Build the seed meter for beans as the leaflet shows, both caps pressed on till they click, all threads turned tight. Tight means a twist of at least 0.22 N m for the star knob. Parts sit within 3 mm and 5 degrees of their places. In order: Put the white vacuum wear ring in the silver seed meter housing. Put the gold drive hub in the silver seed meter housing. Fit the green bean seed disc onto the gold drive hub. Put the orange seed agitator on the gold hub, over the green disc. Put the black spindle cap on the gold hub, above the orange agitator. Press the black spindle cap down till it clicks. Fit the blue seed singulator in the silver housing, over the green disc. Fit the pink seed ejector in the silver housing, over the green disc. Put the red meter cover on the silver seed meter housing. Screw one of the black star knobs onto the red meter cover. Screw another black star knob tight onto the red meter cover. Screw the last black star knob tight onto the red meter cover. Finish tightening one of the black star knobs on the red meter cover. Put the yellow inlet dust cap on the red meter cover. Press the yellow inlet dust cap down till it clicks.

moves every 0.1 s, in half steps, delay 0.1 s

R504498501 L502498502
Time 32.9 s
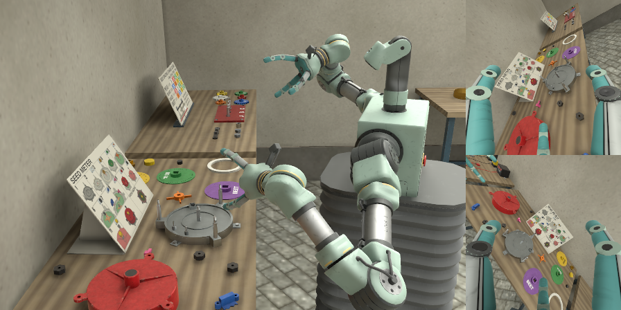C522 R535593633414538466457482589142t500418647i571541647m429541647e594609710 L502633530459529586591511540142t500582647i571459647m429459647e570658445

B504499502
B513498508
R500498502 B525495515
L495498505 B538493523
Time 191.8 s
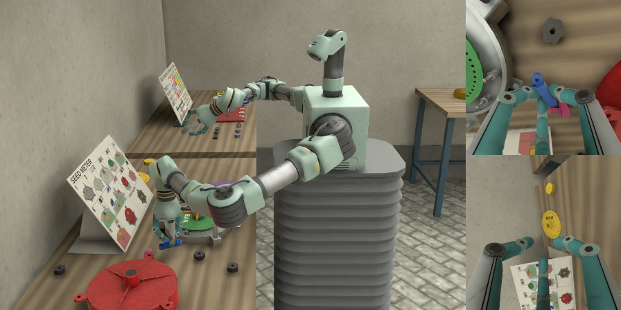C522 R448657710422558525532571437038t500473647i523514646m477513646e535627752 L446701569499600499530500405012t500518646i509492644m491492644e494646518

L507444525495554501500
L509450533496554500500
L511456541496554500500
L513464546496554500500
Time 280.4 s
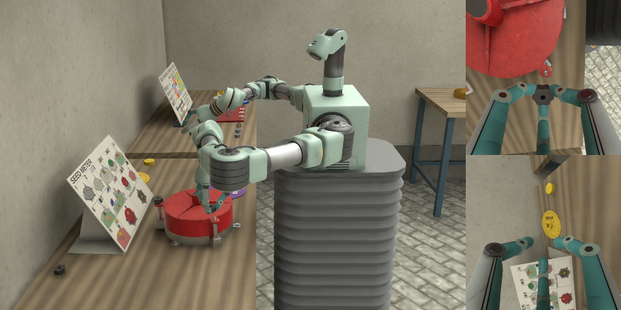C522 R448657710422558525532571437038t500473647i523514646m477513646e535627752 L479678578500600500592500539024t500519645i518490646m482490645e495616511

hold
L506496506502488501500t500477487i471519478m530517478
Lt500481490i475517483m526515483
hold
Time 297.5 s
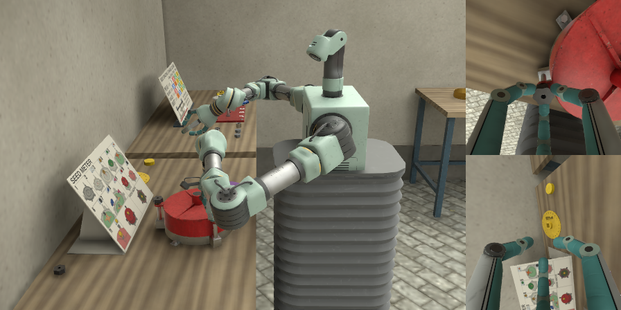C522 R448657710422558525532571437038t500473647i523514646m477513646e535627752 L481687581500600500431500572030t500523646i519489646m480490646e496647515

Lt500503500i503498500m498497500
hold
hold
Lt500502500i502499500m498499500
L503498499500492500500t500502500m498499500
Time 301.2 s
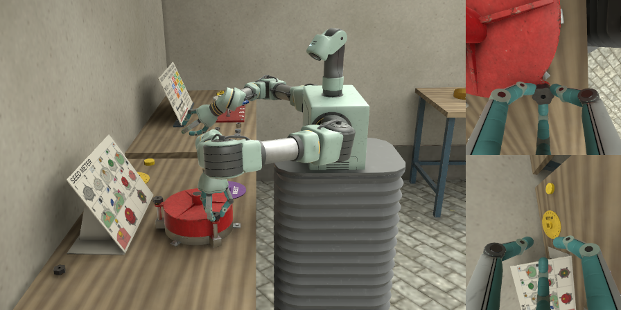C522 R448657710422558525532571437038t500473647i523514646m477513646e535627752 L481687581500600500597500523025t500521645i518490645m483490646e493612514

L503494499t500474485
L504492498
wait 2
L504492498502542501500e502518497
L503492499502586501500e502528492
L503492499500624500500e500540496
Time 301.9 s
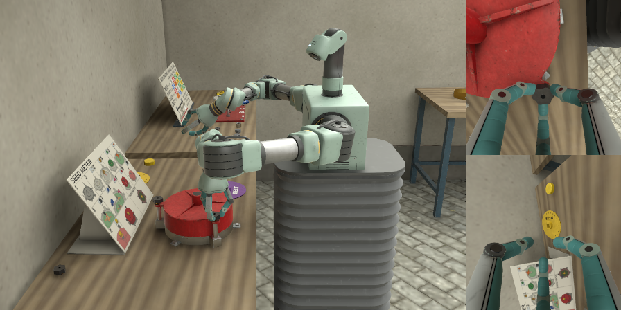C522 R448657710422558525532571437038t500473647i523514646m477513646e535627753 L481687581500600500599500516025t500520645i518490645m483490646e494614513

L503492499500640500500
L503492499500644500500
L504492498500646500500
L504492498500648500500
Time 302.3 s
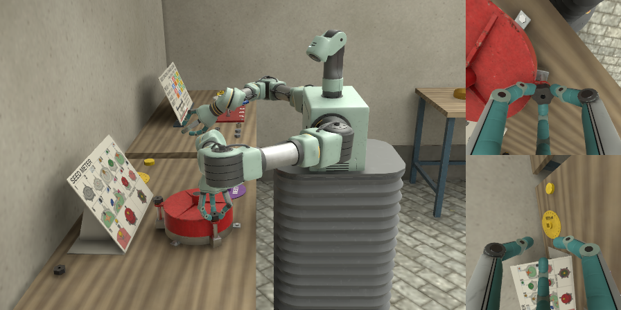C522 R448657710422558525532571437038t500473647i523514646m477513646e535627753 L480687581500600500586500449025t500520645i518490645m483490646e494620512

L504492498500648500500
L504492498500648500500
L504492498500648500500e502542501
L504492498500648500500
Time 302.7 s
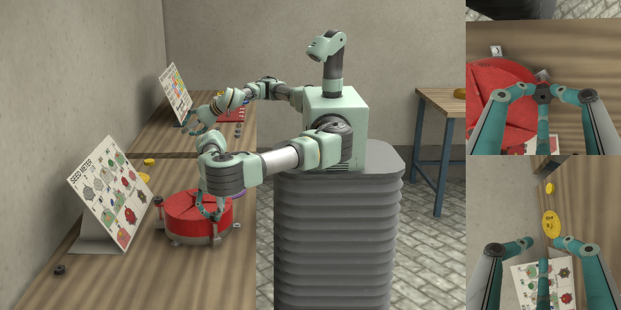C522 R448657710422558525532571437038t500473647i523514646m477513646e535627753 L480687581500600500527500404025t500520645i518489645m483490646e494625512

L504492498500648500500t500475486i468519476m532519475
L504492498500648500500
L504492498500648500500
L504492498500648500500e502540504
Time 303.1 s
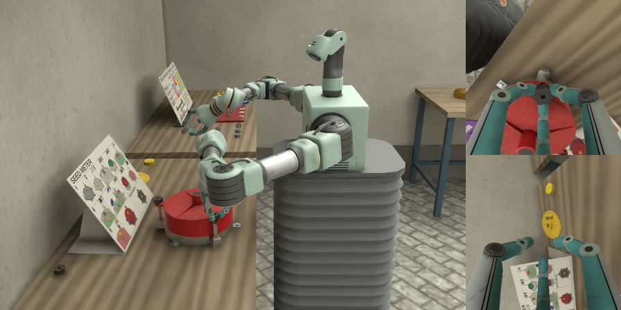C522 R448657710422558525532571437038t500473647i523514646m477513646e535627753 L480687581500600500453500412025t500520645i518489645m483490646e494631512

L504492498500648500500e502544508
L504492498500648500500e503546506
L504492498500648500500e503546511
L504492498500648500500e504544509
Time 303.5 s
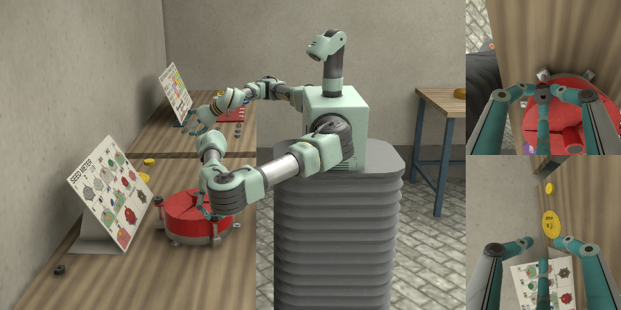C522 R448658710422558525532571437038t500473647i523514646m477513646e535627753 L480687581500600500405500468025t500520645i518489645m482490646e495638513

L504492498500648500500e504546514
L502492497500648500500
L502492497500642500500t500481490i475515484m526514483
L502490497500608500500t500493497i491505496m510505496
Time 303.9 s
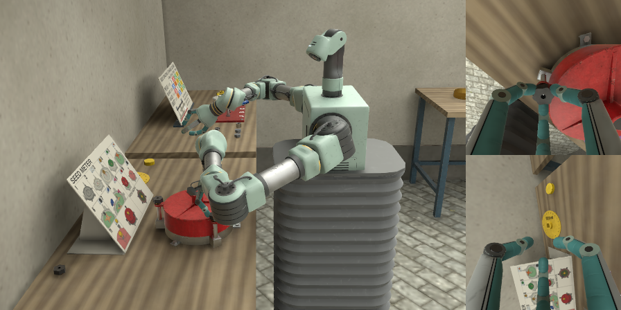C522 R448657710422558525532571437038t500473647i523514646m477513646e535627753 L481687581500600500409500542025t500521645i518490645m482490646e496645515

Lt500501500i501500500m499500500
L502492497499530502500t500502500i501499500m498499500
Lt500502499i503499499m498498499
Lt500503499i503498499m498498499
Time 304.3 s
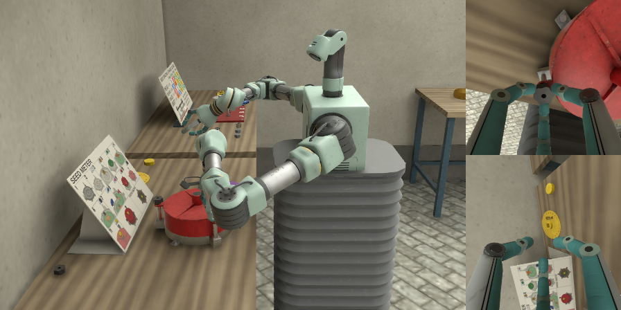C522 R448657710422558525532571437038t500473647i523514646m477513646e535627752 L481687581500600500431500572031t500524646i519489646m479489647e496646515

Li503498500
hold
Lt500501501i502499501m498498501
Lt500501501i502499501m498498501
Lt500502501
L503500499
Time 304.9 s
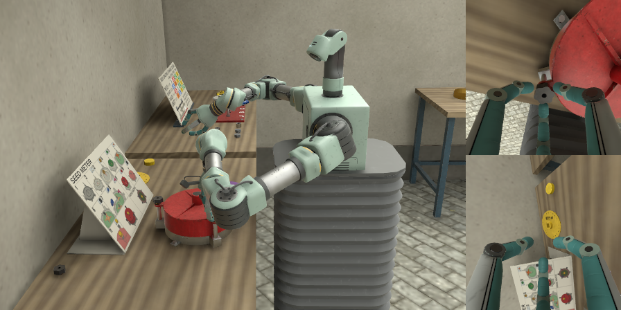C522 R448657710422558525532571437038t500473647i523514646m477513646e535627752 L481687581500600500432500573039t500528646i524486646m476486647e496646515

Lm499499500
Li501500500
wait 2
L503498499500458500500
L503498499500416500500e497480494
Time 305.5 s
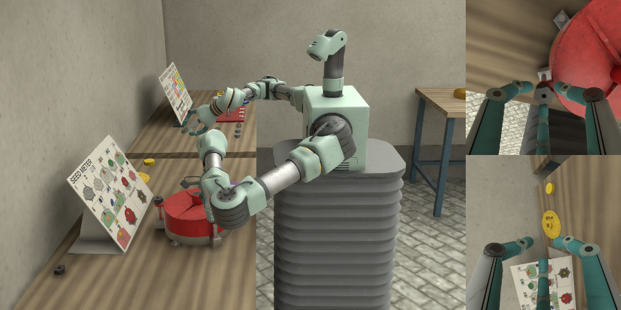C522 R448657710422558525532571437038t500473647i523514646m477513646e535627752 L481687581500600500432500573041t500528646i525486646m475486647e496646515

L503498499502378501500
L501498498502360501500
L503498499502356501500
L501496498500352500500e494460494
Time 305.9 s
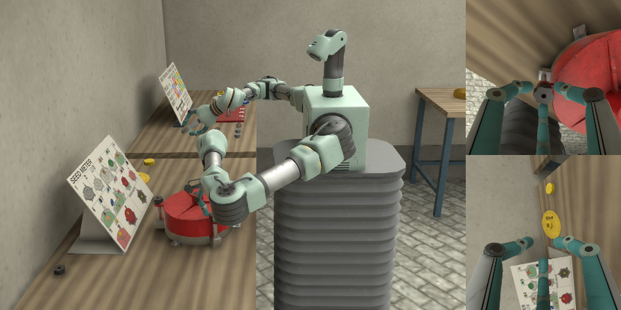C522 R448657710422558525532571437038t500473647i523514646m477513646e535627752 L481687581500600500403500523041t500528646i525486646m475486647e495640514

L501496498500352500500
L501496498500352500500
L501498498500352500500
L501498498500352500500
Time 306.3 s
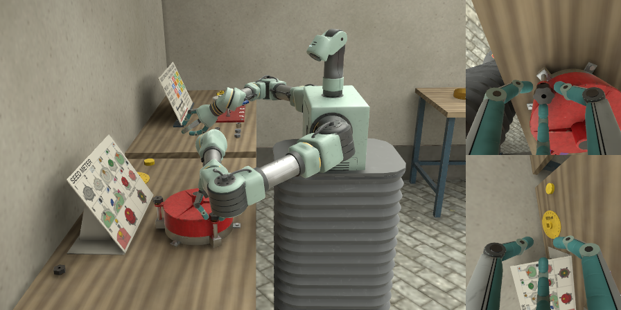C522 R448657710422558525532571437038t500473647i523514646m477513646e535627752 L481687581500600500413500450041t500528646i525486646m475486647e495634513

L503498499502352501500e498466496
L503498499502354501500
L504498498500354500500
L504498498500352500500
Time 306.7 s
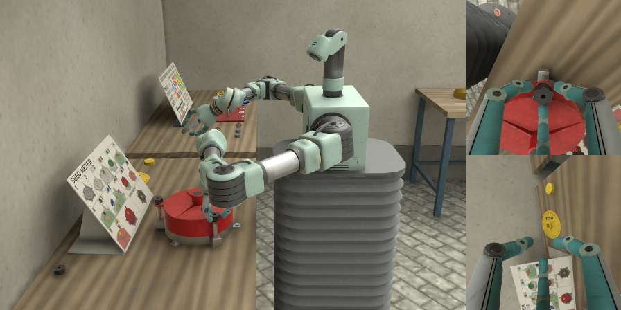C522 R448657710422558525532571437038t500473647i523514646m477513646e535627752 L481687581500600500472500404041t500528646i525486646m475486647e494628512

L501496498500352500500
L501496498500352500500e497462501
L501496498500352500500
L501498498500352500500
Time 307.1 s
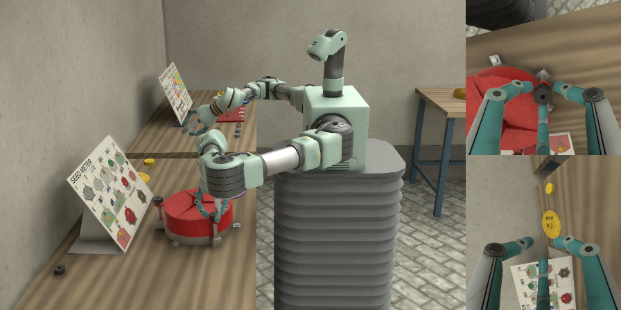C522 R448657710422558525532571437038t500473647i523514646m477513646e535627752 L481687581500600500546500411041t500528646i525486646m475486647e494622512

L503498499500352500500
L503498499500352500500e498468503
L503498499500352500500
L503496499499360502500t500497500i497502500m503502500
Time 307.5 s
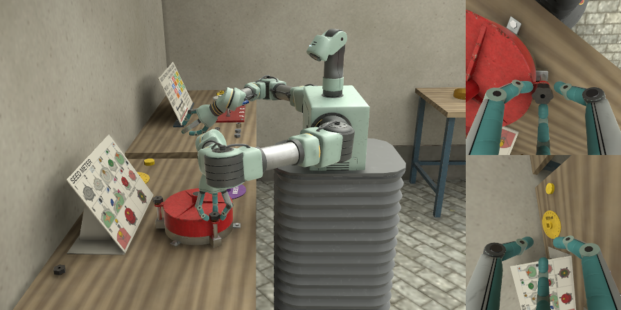C522 R448657710422558525532571437038t500473647i523514646m477513646e535627752 L481687581500600500595500468041t500528646i525486646m475486647e494616513

L501496498501394503500t500496500i496502500m504503500
Li496502500
L503498499502470501500t500496500i496502500m504502500
Lt500496500i496502500m504502500
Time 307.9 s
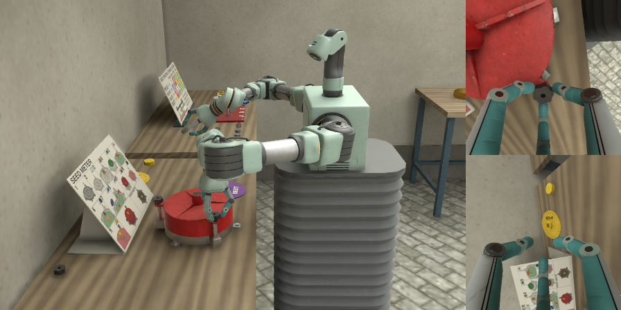C522 R448657710422558525532571437038t500473647i523514646m477513646e535627752 L481687581500600500598500521033t500525646i521488646m479488647e493613514

Lt500496500i499500500
Lt500493497i489506495m511506495
Lt500485493i479512488m521512488
Lt500482491i475515485m524514485
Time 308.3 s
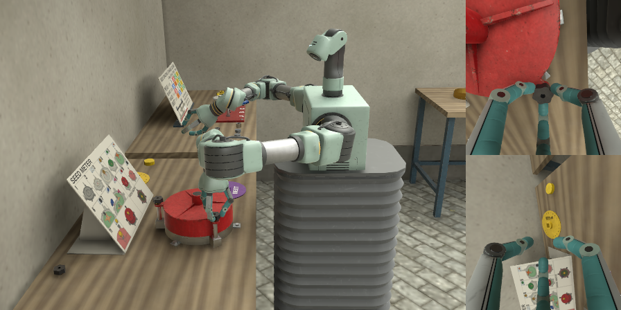C522 R448657710422558525532571437038t500473647i523514646m477513646e535627752 L481687581500600500597500524028t500521646i519489646m481489647e493613514

L502498497500508500500t500484492i477513486m522513486
L502496497500544500500i478513487m522512487
L502496497500584500500
L503496499500620500500t500483492i477513486m523513486e499536497
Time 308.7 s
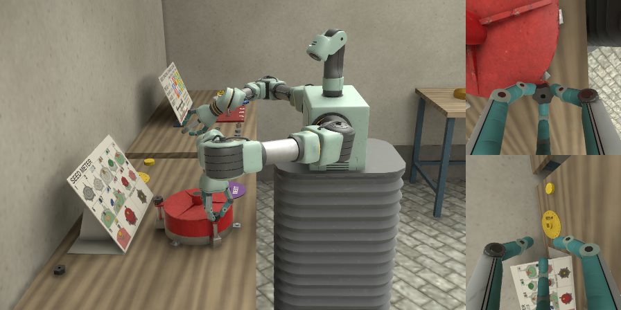C522 R448657710422558525532571437038t500473647i523514646m477513646e535627752 L481687581500600500599500515026t500521646i519489646m482490646e494614513

L503496499500638500500t500483491i476514485
L503496499500644500500t500482491m524514485
L503496499500646500500i475514484m525514484
L503496499500648500500i475515484
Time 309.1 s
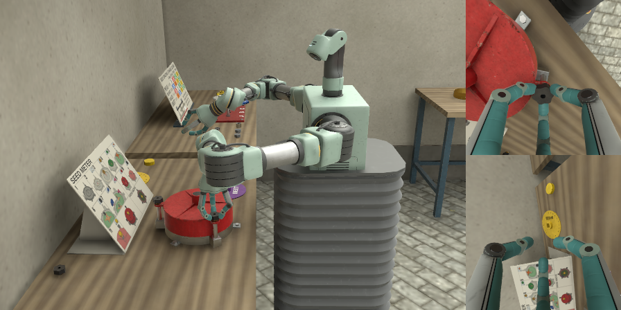C522 R448657710422558525532571437038t500473647i523514646m477513646e535627752 L481687581500600500586500449026t500521645i519489646m482490646e494619512

L503496499499648502500e501542498
L504496498500648500500
L504496498500648500500
L504496498500648500500
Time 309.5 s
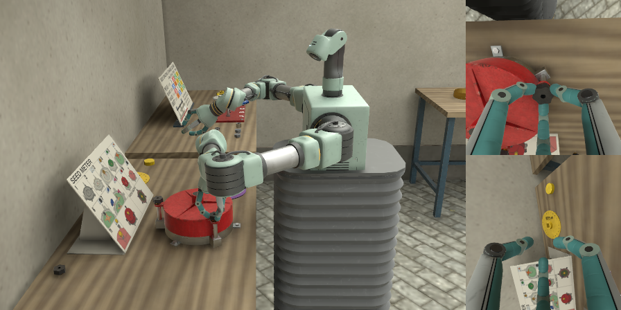C522 R448658710422558525532571437038t500473647i523514646m477513646e535627752 L481687581500600500527500404026t500520645i518489646m482490646e494625512

L504496498500648500500t500479489i472517481m529515481e501544505
L504496498500648500500t500477487i469518478m531517478
L504496498500648500500
L504496498500648500500
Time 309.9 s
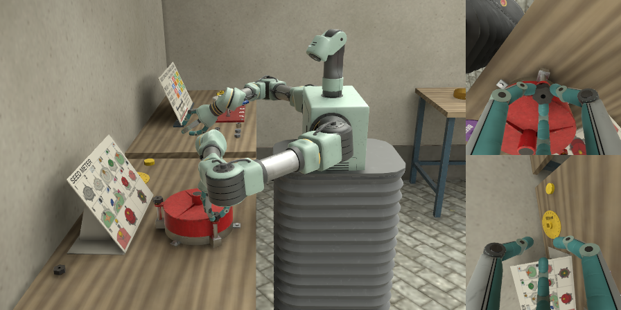C522 R448657710422558525532571437038t500473647i523514646m477513646e535627753 L480687581500600500453500412025t500520645i518489646m482490646e494631512

L504496498500648500500i470518479e503544506
L504496498500648500500
L504496498500648500500
L504496498500648500500
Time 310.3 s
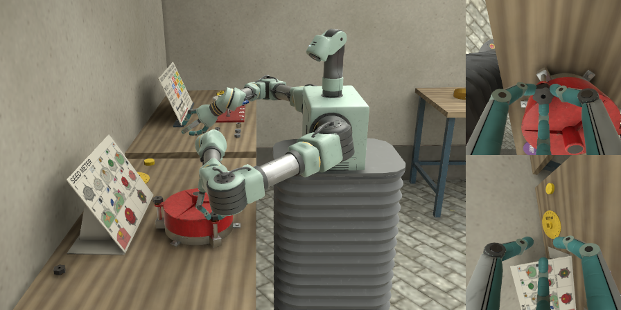C522 R448657710422558525532571437038t500473647i523514646m477513646e535627753 L480687581500600500405500468025t500520645i518489646m482490646e495637513

L504496498500648500500e504548514
L504496498500648500500
L504496498500642500500t500482490i477514485m525512484
L504496498500606500500t500494497i491505496m509504496
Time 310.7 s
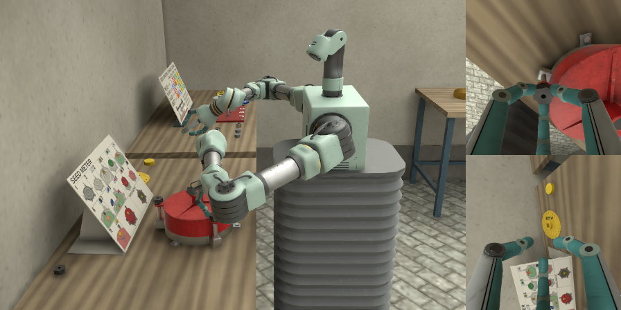C522 R448658710422558525532571437038t500473647i523514646m477513646e535627753 L481687581500600500409501542025t500521645i518490646m482491646e496644515

L504494498500566500500t500501500i500499500m499500500
Lt500501500i501498500m498499500
Lt500502500i502498500m498498500
Lt500503500i503498500m498497500
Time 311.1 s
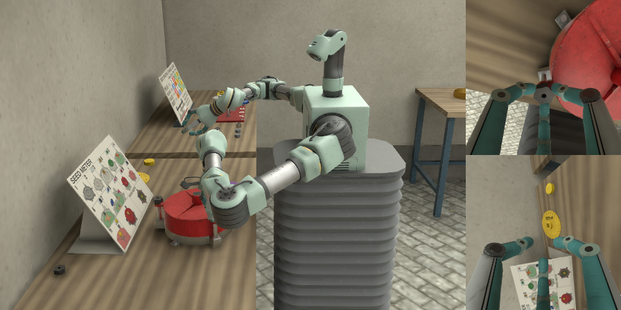C522 R448657710422558525532571437038t500473647i523514646m477513646e535627752 L481687581500600500431500572031t500524646i519488646m479490646e496646515

L503498499i503499500m498498500
hold
Li502499500m498499500
L501498498502492501500t500501500i502499500m498498500
L501498498502458501500
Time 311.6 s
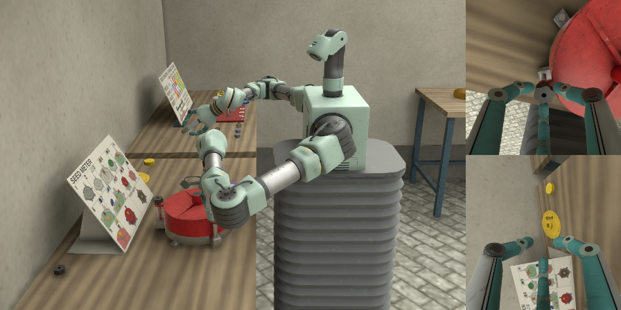C522 R448657710422558525532571437038t500473647i523514646m477513646e535627752 L481687581500600500432501573037t500527646i523487646m477488646e496646515

L501498498502416501500t500502500i502499500e498480496
L503498499500382500500
L503498499500362500500
L503498499500356500500e494462494
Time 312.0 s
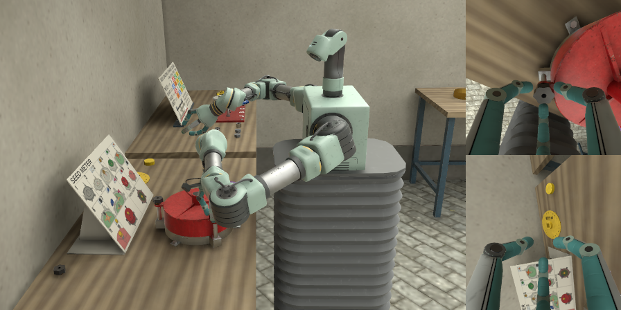C522 R448657710422558525532571437038t500473647i523514646m477513646e535627752 L481687581500600500409500541041t500529646i525486646m475486646e496642514

L501496498500354500500
L501496498500352500500
L501496498500352500500
L501498498500352500500e496460495
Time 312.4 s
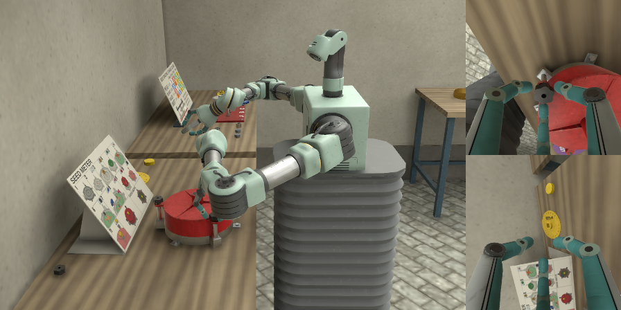C522 R448657710422558525532571437038t500473647i523514646m477513646e535627752 L481687581500600500405500467041t500529646i525486646m475486646e495635513

L503498499500352500500
L503498499500352500500
L503498499500352500500
L504498498500354500500e496464502
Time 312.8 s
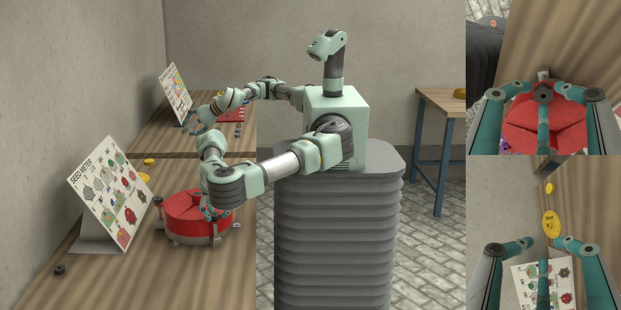C522 R448657710422558525532571437038t500473647i523514646m477513646e535627752 L481687581500600500454500411041t500529646i525486646m475486646e494629512

L502498497500354500500
L502498497500352500500
L501496498500352500500
L501496498500352500500e497468505
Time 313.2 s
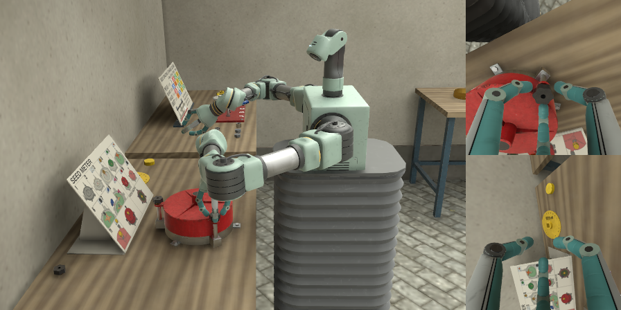C522 R448657710422558525532571437038t500473647i523514646m477513646e535627752 L481687581500600500528500404041t500529646i525486646m475486646e494623512

L503498499500352500500
L503498499500352500500
L503498499500352500500
L503496499500352500500
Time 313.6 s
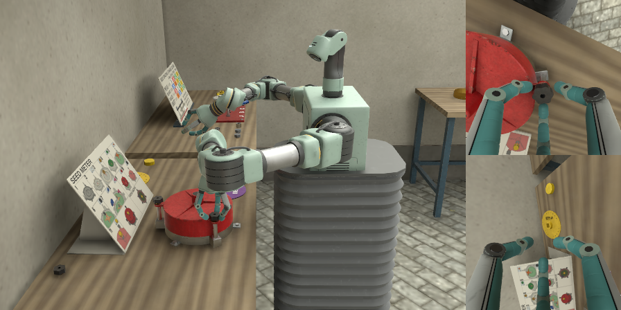C522 R448657710422558525532571437038t500473647i523514646m477513646e535627752 L481687581500600500587500450041t500529646i525486646m475486646e494617513

L503498499499360502500t500497500i497502500m503501500
L501496498499394502500t500491500m504502500e498478503
Lt500497500i497502500
L501498498502470501500t500496500i497502500m504502500
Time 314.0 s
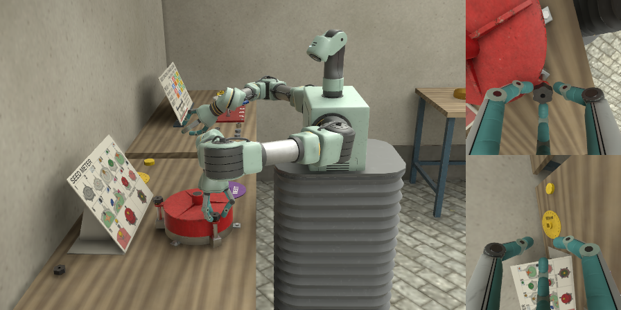C522 R448657710422558525532571437038t500473647i523514646m477513646e535627752 L481687581500600499599500515034t500524646i523487646m478487646e493613514

Lt500502500i497502500m504502500
Li496502500
L503498499t500499500i499500500m501500500
Lt500487495i486508493m514508493
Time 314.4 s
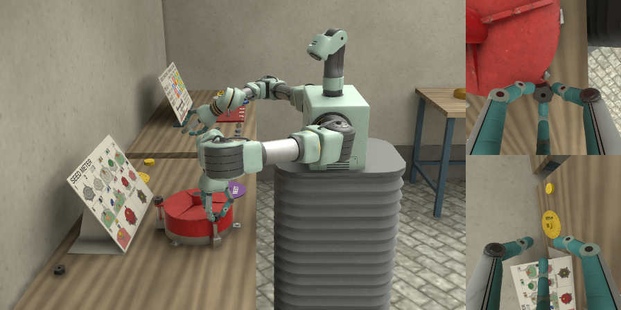C522 R448657710422558525532571437038t500473647i523514646m477513646e535627752 L480687581500600500597500523031t500525646i521488647m481489647e493613513

Lt500477489i474515483m526515483
L503498499500508500500t500472484i467519475m533519474
L503496499500544500500t500479489i473515483m527515482
L503496499500584500500t500480490i474515484m525515483
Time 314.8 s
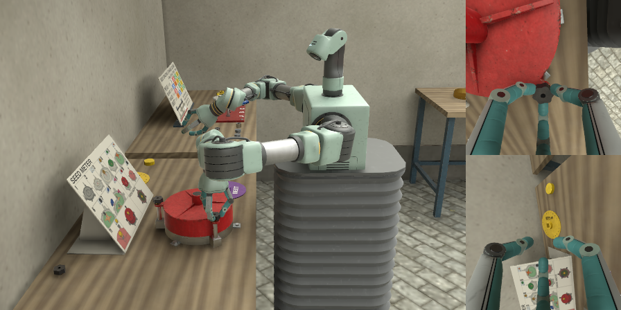C522 R448657710422558525532571437038t500473647i523514646m477513646e535627752 L481687581500600500598500522026t500521645i519489645m483490645e493613513

L503496499500620500500
L503496499500638500500
L503496499500644500500
L503496499500646500500t500479489i473516482m527516482e501542498
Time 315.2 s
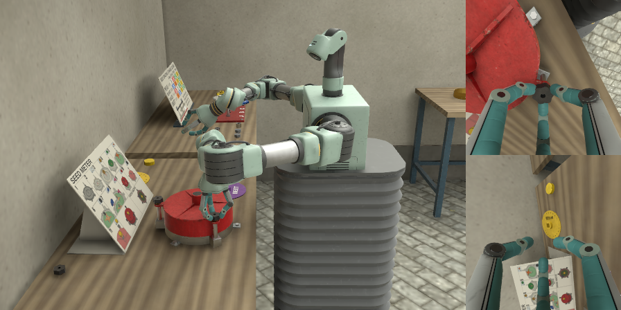C522 R448657710422558525532571437038t500473647i523514646m477513646e535627752 L481687581500600500594500466026t500521645i519489645m483490645e494617513

L503496499500648500500t500480490i474515484m526515483
L504496498500648500500t500477488i471517480m529517480
L504496498500648500500t500474486i468518477m532518476
L504496498500648500500t500472483i465520473m535520472
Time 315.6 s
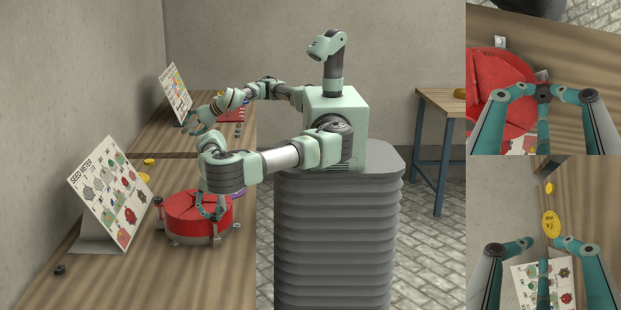C522 R448657710422558525532571437038t500473647i523514646m477513646e535627752 L480687581500600500545500410026t500521645i518489645m483489645e494623512

L504496498500648500500e502540501
L505496499500648500500t500473484
L505494499500648500500
L505494499500648500500e502544504
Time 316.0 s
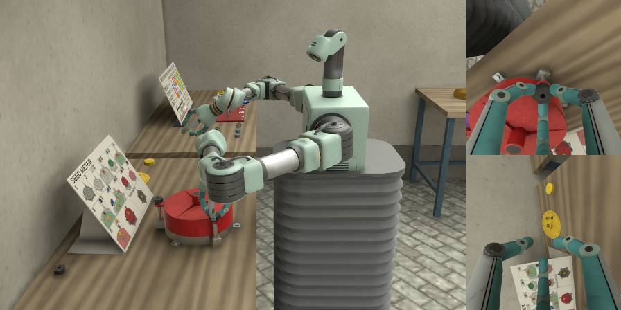C522 R448657710422558525532571437038t500473647i523514646m477513646e535627753 L480687581500600500471500404025t500520645i518489645m482489645e494629512

L504494498500648500500
L504494498500648500500
L504494498500648500500e503544506
L504494498499648502500
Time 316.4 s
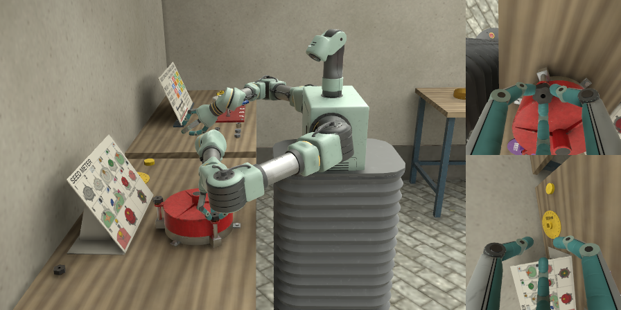C522 R448657710422558525532571437038t500473647i523514646m477513646e535627753 L480687581500600500413500451025t500520645i518489645m482490645e495635513

L504494498500648500500
L504494498500648500500e504548514
L504494498500648500500
L504494498500642500500t500478489i473516482m529515481
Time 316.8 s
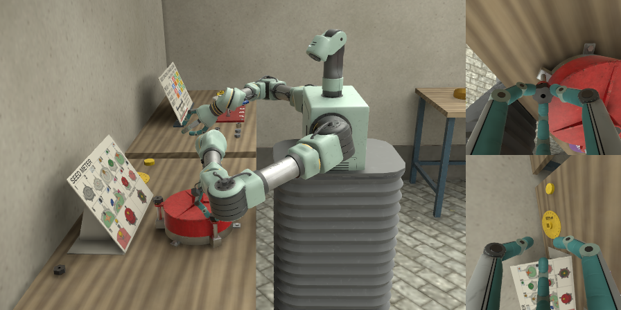C522 R448657710422558525532571437038t500473647i523514646m477513646e535627753 L480687581500600500403500525025t500520645i518489645m482490645e495642514

L504494498500608500500t500492497i490506495m511506495
Lt500501500i500499500m499500500
L502496497500530500500t500502500i501499500m498499500
L502496497t500502500i502499500m498498500
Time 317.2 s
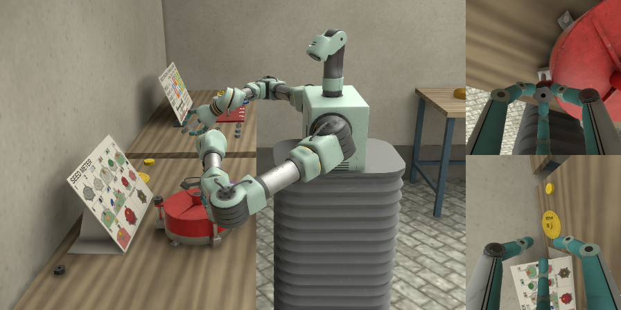C522 R448657710422558525532571437038t500473647i523514646m477513646e535627752 L481687581500600500430500571029t500523646i519488646m480490646e496646515

Lt500502499i502499499m499498499
hold
Li501499500
hold
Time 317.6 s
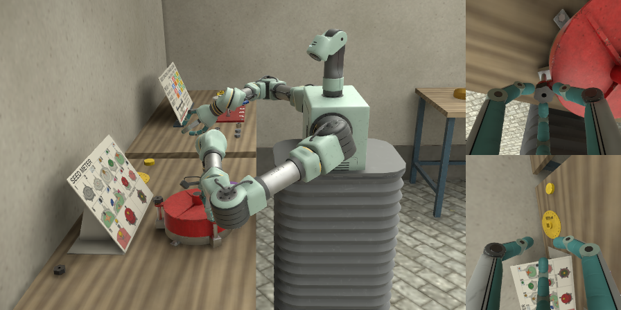C522 R448657710422558525532571437038t500473647i523514646m477513646e535627752 L481687581500600500432500573034t500526645i521487645m479488645e496646515

L503498499502492501500
L503498499502456501500
L503498499500414500500t500499500e497478494
L503498499500378500500t500500501i501500501m498499501
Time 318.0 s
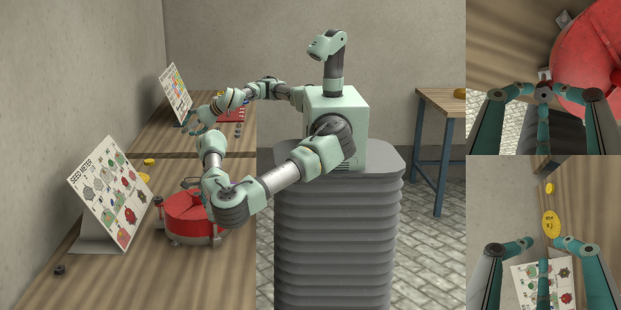C522 R448657710422558525532571437038t500473647i523514646m477513646e535627752 L481687581500600500421500562034t500525645i522487645m479488645e496645514

L501498498500358500500t500502501i502499501m497499501
L501498498500352500500t500503501i502499501m497498501e494460494
L501498498499348502500
L503496499500348500500i502500501
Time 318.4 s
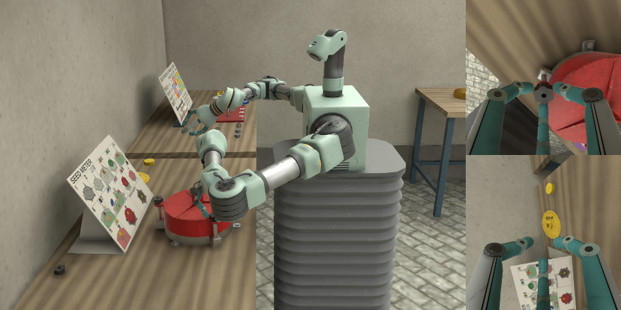C522 R448657710422558525532571437038t500473647i523514646m477513646e535627752 L481687581500600500400500493039t500528646i523486646m476486646e495638513

L503496499500348500500i501500500
L503496499500348500500i501500500e496460495
L503498499500348500500
L501498498500348500500
